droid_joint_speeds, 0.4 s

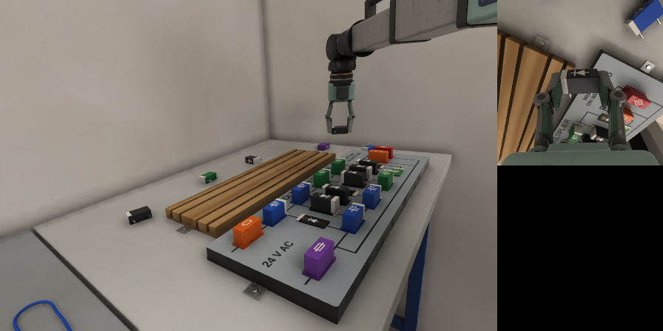R joints 41 86 131 131 0 -83 21, 605 -479 94, 4 -4 -100, -88 -47 -2, 45. Torso joints 702. Base. Camera 279 336 256, 63 -72 -30, -77 -63 -9

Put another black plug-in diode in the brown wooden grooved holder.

[-0.15, 0.01, -0.018, -0.017, 0.00, -0.02, -1.81, 0.69, 0.000, 0.000, 0.000, 0.000]
